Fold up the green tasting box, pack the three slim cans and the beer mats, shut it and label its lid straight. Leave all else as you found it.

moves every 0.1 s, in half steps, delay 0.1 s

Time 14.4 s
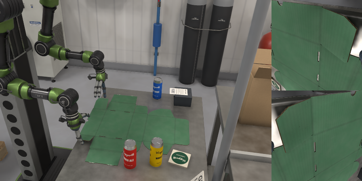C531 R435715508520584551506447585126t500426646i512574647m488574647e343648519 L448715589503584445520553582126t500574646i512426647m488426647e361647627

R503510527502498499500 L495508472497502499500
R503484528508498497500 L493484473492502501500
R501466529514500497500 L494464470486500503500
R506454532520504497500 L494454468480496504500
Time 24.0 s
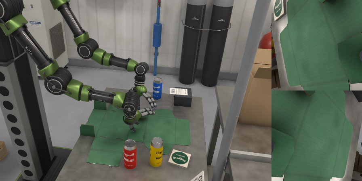C531 R512706523549565558564428526126t500425646i512574647m488574647e411641506 L517706552529566430447572545126t500575646i512426647m488426647e428642608

R452408451484462463500t500498499 L470406563504538461500t500502499
R435422439479456463500t500501500 L458422577506544460500t500499500
R418448432478454472500t500501500 L444448590512548466500t500499500
R404474429475452483500 L429476597519548475500
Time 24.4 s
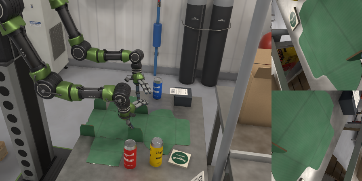C531 R504693515548562562543422545126t500424645i512574647m488574647e401645505 L512693562527562426473578556126t500575645i512426647m488426647e419646612

R389500425470452493500 L417500604526546483500
R374518426469454502500 L403518608531546492500
R368530426466456505500 L398528612532544496500
R368536426469458508500 L398536612533542497500
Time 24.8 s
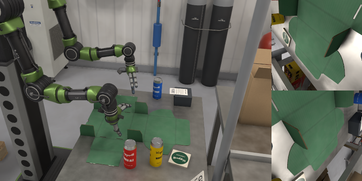C531 R481694500531573561521432570126t500425645i512574647m488574647e386650505 L494694583510573432501568573126t500575645i512426647m488426647e403650618

R382548425473464507500 L411548608529536499500
R403562425479472507500 L430562601523528499500
R429578427485482505500 L454576591515518499500
R452586432 L474586580
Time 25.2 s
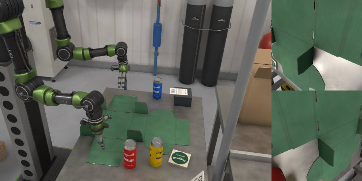C531 R463704486517582555509443582126t500425645i512574647m488574647e377651507 L481704601500582442517557581126t500575645i512426647m488426647e392651620

R470572449 L488572559
R484542472 L494542534
hold
R497500499
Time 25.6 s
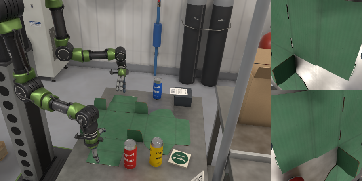C531 R459714480516582554508444582126t500425645i512574647m488574647e377651506 L480714609499582443518556581126t500575645i512426647m488426647e391651620

hold
hold
hold
R503520501 L501520491
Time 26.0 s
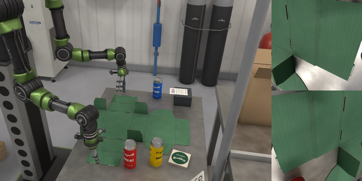C531 R459713480516583554508444583126t500425645i512574647m488574647e377651506 L479714609499583444517556581126t500575645i512426647m488426647e391651620

R503538503 L501538483
R506536519 L498536469
R506516532 L496518461
R503498528504498499500 L494500468494502502500
